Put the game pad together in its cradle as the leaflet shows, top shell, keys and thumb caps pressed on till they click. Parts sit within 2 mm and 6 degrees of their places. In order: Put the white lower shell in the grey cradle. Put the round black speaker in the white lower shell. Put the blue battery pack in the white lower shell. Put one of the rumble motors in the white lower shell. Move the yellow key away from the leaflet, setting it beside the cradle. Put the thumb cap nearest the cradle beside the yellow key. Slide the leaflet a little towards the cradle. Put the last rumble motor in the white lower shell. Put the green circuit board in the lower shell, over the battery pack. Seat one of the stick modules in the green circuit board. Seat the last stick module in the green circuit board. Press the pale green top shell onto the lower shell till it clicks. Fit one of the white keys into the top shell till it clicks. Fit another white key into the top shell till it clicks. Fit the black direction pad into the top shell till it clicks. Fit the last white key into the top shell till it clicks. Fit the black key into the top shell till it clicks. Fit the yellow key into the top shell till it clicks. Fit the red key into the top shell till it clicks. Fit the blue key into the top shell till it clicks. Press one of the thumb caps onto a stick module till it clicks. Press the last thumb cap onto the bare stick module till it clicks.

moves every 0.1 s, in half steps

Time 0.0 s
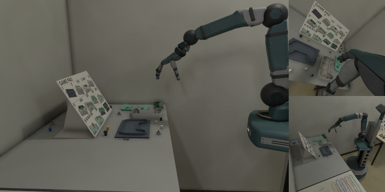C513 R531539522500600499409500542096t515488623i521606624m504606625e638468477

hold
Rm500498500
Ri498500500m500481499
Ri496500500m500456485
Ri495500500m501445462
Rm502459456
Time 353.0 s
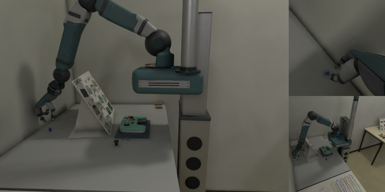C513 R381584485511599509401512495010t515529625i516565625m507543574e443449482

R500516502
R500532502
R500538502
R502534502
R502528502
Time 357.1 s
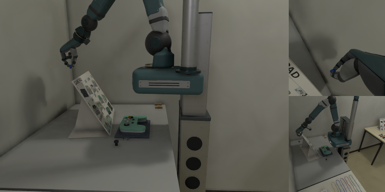C513 R405519512494594535401498487000t515537624i516558625m507544563e499411481

R511494519
hold
hold
hold
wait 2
B498500500
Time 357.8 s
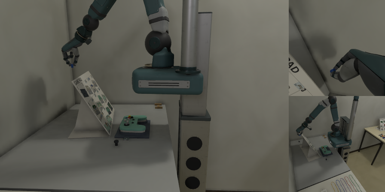C513 R406518514494593537401499487000t515537624i516558625m507544563e501411481

B491500502
B480500506
R504498498500500502500 B469500509
R506496498 B460500512
B452499514
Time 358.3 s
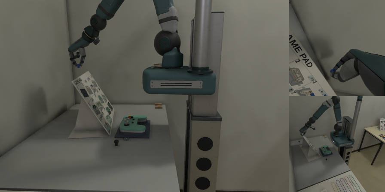C513 R415518511493593537401499485000t515537624i516558625m507544563e513411479

B445499516
B439499516
B435499517
B432499518
B432499518
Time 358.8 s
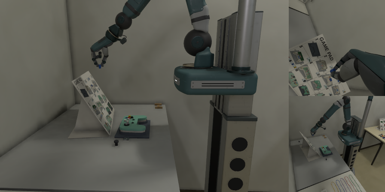C513 R449518499491593536402498479000t515537624i516558625m507544563e546411474

B433499518
B436499517
B440499516
B446499514
B453499512
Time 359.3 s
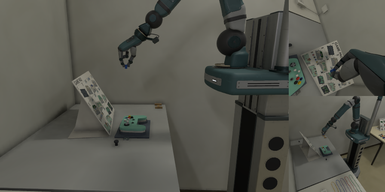C513 R481518490488593535404498472000t515537624i516558625m507544563e579411472

B462499509
B471500507
B482500503
B492500502
hold
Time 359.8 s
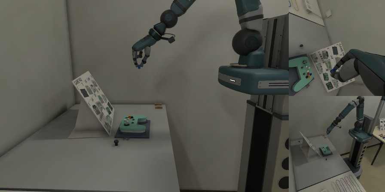C513 R494518487487593535405498470000t515537624i516558625m507544563e593411471

hold
hold
hold
R494522506500502498500
R483550513500502496500
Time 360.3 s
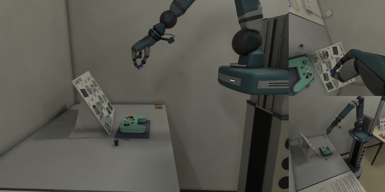C513 R493520488488593535404499470000t515537624i516558625m507544563e591411472

R475574518500502494500
R470586522498504494500
R468592524498504494500
R468594524500504494500
R470594524500504494500
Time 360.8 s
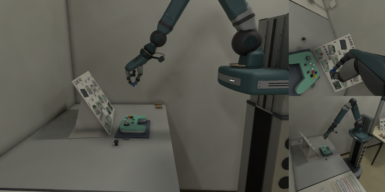C513 R486543494495594535404505474000t515537624i516558625m507544563e566420477

R470594524500502494500
R470594522500502496500
R470596522498504496500
R472594522498504494500
R475590518
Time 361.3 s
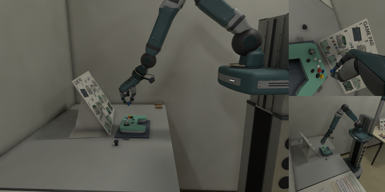C513 R478569500502594534403511477000t515537624i516558625m507544563e545438483

R483572513500500498500
R491550507
R496526502500500500500
hold
hold
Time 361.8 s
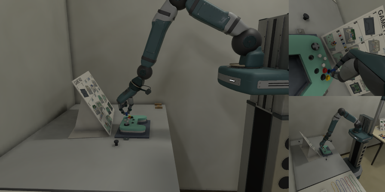C513 R476581502504594534403512477000t515537624i516558625m507544563e538447485

hold
hold
R500506504
R500512506
R498516504
R498514502
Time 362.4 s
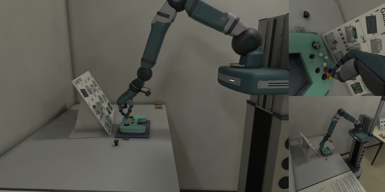C513 R475583502504594534403512477000t515537624i516558625m507544563e537449486

R500508496
R502504494498502500500
R500502498494510500500
R498502504486520499500
R497504510476538498500
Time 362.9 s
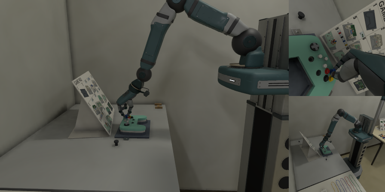C513 R475584502508596526401511487000t515537624i516558625m507544563e536450486

R497506512470550498500
R499504508480534499500
hold
hold
R500500500500500500500
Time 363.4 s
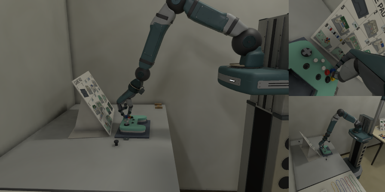C513 R475585503512598513401511506000t515537624i516558625m507544563e536451488

hold
Rt501505499i501495499
Rt500501500i500501500
Rt500498500i500502500
Rt500497500i500503500
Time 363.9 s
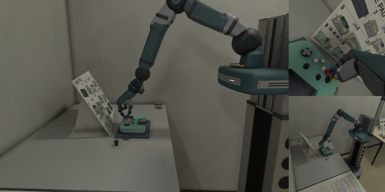C513 R475585503512598512401512506002t515535624i516560625m507544563e536451488

hold
hold
hold
Ri499502500
R500494502
R500484500
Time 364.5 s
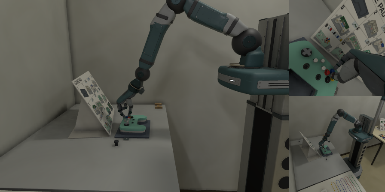C513 R475585503512598513401512506005t515534624i515562625m507544563e536451488

R500482500t500499500i499500500m500500502
Ri500499500m500499505
Rt500498500i500499500m500499504
R500500500i500499500m499499507
Ri500501500
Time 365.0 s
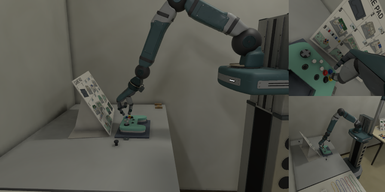C513 R475582503512598512401512506006t515532624i515562625m507543568e538449488

R500502500t501504500i501495500m499500506
R498506500
Rm500501502
R498502498t500504500i500495500
Ri500495500
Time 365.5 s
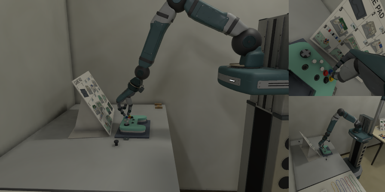C513 R475583503512598512401512506000t515536624i516557626m506544574e537450488

R500500500t500503500i501495500
Rt500504500i501496499
Rt500504500
R500504500t500504500i500498500
R500510500t500503499i500497499
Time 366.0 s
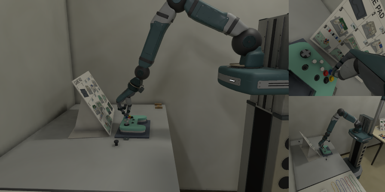C513 R475583503512598512401512506000t515540625i517552625m506544574e537450488

R500514500t500504499i500494499m500500497
R502516500t501508497i502490497
R502516500t502518493i503482493m500500497
Rt503526488i505474487m500500497
Rt503523490i504478489m500500497
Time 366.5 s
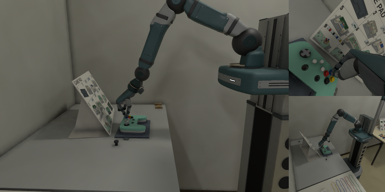C513 R474585503512599513401511506000t515540624i518549625m506544571e536451488

Rt502517494i502487494m500500497
Rt504525490i504478489m500500497
R504500498t504527488i503474486m500500497
R504478496i500475487m500500497
R499460480498498500500t505522490i502478488m500500499
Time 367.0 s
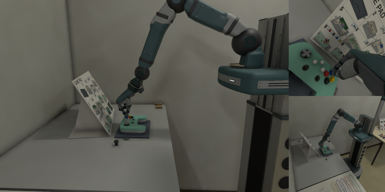C513 R475583503512598512401512506000t511543624i518548625m506544566e537449488

R494456445498494504500t505506497i500496497m500500503
R489468417496492506500t505487500i498515501m500499507
R488484403494492506500t504481501i497520501m500499508
R489496397494490506500i498518501m500500506
R489502397494490506500m500500502
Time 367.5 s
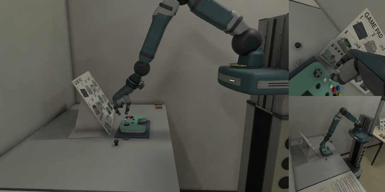C513 R472576482507599509400507498012t515527624i516566626m506543574e539444477

R487506395492490505500m500501501
R487508395492490505500
R487514395492490505500
R489518399492490505500
R490522413492492505500
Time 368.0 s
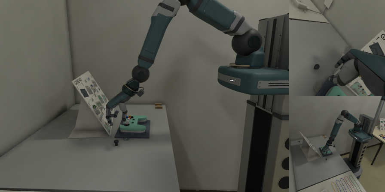C513 R469579455502600503401502489018t515524624i515570626m506544575e536447464

R494526439
R498522466496498502500
R499512486
hold
hold
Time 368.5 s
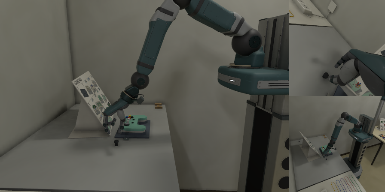C513 R468583446500600500401500487018t515524624i515570626m506544575e534451459

hold
R504516496500498500500
R508532495
R508536497
R508532499500498500500
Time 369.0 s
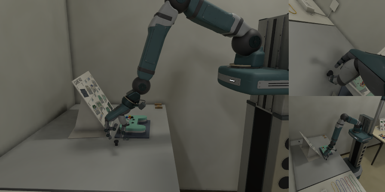C513 R469589445500600500401500486018t515524624i515570626m506544575e532455458

R504528498
R502524498
R500514500
hold
hold
Rt500507500i500494500
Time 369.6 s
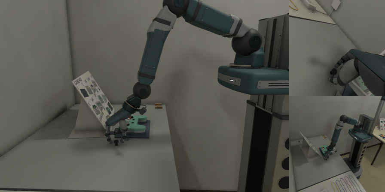C513 R470594445500600500401500485018t515524624i515570626m506544575e530459458

hold
Rt500506500i500494500
Rt500505500i500494500
Rt500504500i500494500
Rt500501499i500498499
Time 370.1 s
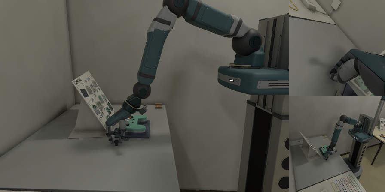C513 R470594445500600500401500485007t515531625i515562626m506544575e530459458

Rt501507498i501492497m500500499
Rt501514495i502487495m500500497
Rt502518494i503483494
Rm500500497
Rm500500497
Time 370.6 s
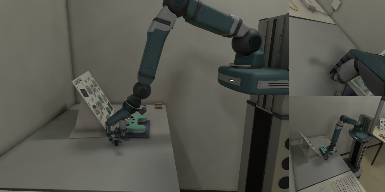C513 R470594445500600500401500485005t515532624i516561625m506544572e530459458

Rm500500497
Rm500500497
R500496500
R500478500m500500497
R502458506500502500500
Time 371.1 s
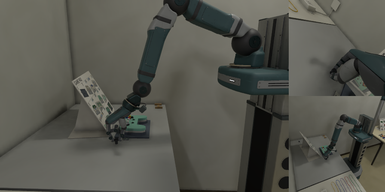C513 R470590445500600500401500485005t515532624i516561625m506544567e531458458

R510446531500506500500
R522446556500510500500m500500497
R529456574500514500500
R531468584500518498500
R532476590500520498500
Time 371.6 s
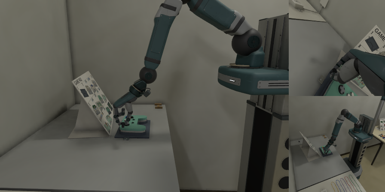C513 R476579462500600500400500498005t515532624i516561625m507544564e538445466

R532480592500520500500
R532488592500520500500
R532496586500518500500
R524508566502514500500
R515518543500508498500
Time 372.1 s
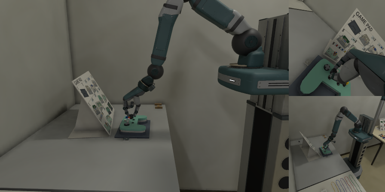C513 R484578482500600500401500514005t515532624i516561625m507544564e541441478

R507514522500504498500
hold
hold
Rt502516495m500501499
R500502502
R500512502500502500500
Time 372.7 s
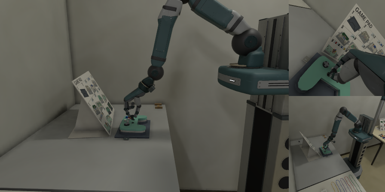C513 R484579484500600500401500515006t515532624i516561625m507545563e540442479

R500520502
R500520502500502500500
R502518502
R502510500
R502508500500500500500
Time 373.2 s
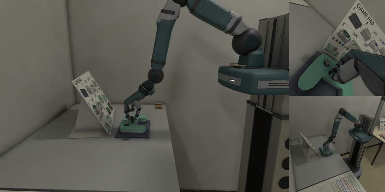C513 R484583485500600500401500516006t515532624i516561625m507545563e538446480

hold
hold
Rt502512496i502488496
Rt501504499i501496499
Rt500499500i500501500
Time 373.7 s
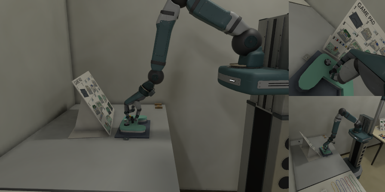C513 R484584485500600500401500516007t515531624i516561625m507545563e538446480

Rt500497500i500503500
Rt500496500i500504500
hold
Ri499503500m500500502
Rm500498506
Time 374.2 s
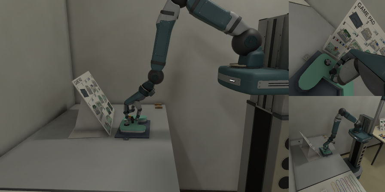C513 R484584485500600500401500516013t515527624i516566625m507545563e538446480

R500498500m500498507
R500486500m500498504
R500474500m500500502
R500480500t500499500m500500502
hold
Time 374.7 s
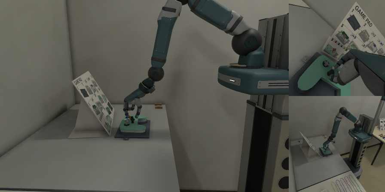C513 R484580485500600500401500516013t515527624i515567625m507543569e540443480

Rm500500502
Rm500500502
R502498498m500500502
R514498497m500500502
R526500496
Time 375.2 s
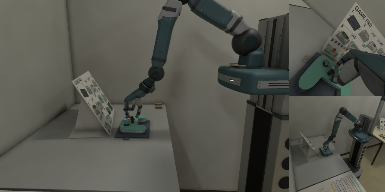C513 R486580484500600500401500516013t515526624i515567625m507543573e540443480

R526506496m499501502
R518512497
R508518499
R504522500
R504522500
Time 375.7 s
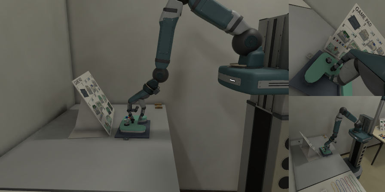C513 R489581484498600500401498516014t515526624i515567625m506544574e539444480

hold
Ri499501501
hold
R506514500
R506494498i500502501
R505470488498500498500t500497501i500504501
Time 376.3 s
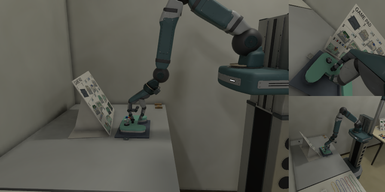C513 R490581483499600500401499516014t515526624i515568626m506544575e540443479

R499460452492500505500i500503500
R502468416487498513500i500501499
R499482396483498517500t501500500
R497492390479498519500
R500498386477496517500
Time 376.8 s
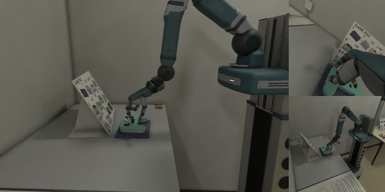C513 R489574462487598487402489516018t515524625i515570625m506544575e542439468

R500500386477494517500
R500502386475494516500
R500504386473494514500
R500506386471494512500
R498506386471494512500
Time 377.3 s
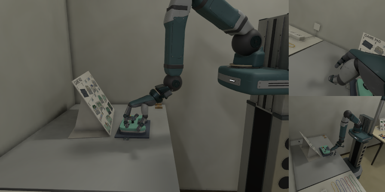C513 R488574431475590464403479514018t515524625i515570625m506544575e539446452

R497506388469494510500
R499506388467494508500
R499508388467494508500
R497508388468494506500
R497508388468494504500
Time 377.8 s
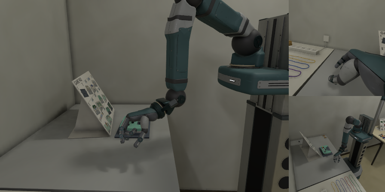C513 R487575401472574439404477516018t515524625i515570625m506544575e538457435

R497508390468494504500
R497510392468494502500
R497508396468494500500
R498506414472494500500
R498504438480496501500
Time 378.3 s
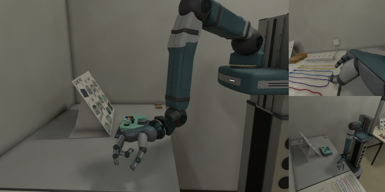C513 R486577372476553419403480516018t515524625i515570625m506544575e540470422

R500502470490498499500
hold
R500500500
hold
B499500500
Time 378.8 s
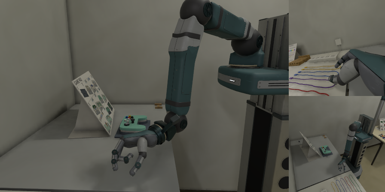C513 R486577368477550416403481516018t515524625i515570625m506544575e541472420

B493500495
B483500487
B470501476
R502496502 B458501468
B449502462
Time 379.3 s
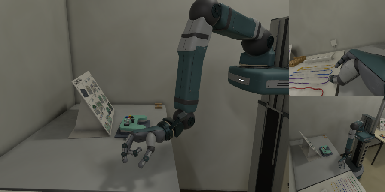C513 R493577379470550419405481523018t515524625i515570625m506544575e550472425

R502500502 B442502455
B438503452
R500500502 B436503451
B436503451
B440503455
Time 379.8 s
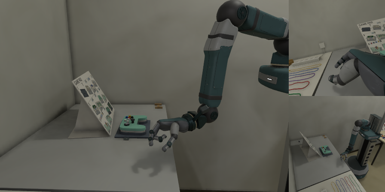C513 R513577403456550426411481541018t515524625i515570625m506544575e576472437

B446502459
R498500500 B454502466
B464501473
B477501483
R498502498 B490500492
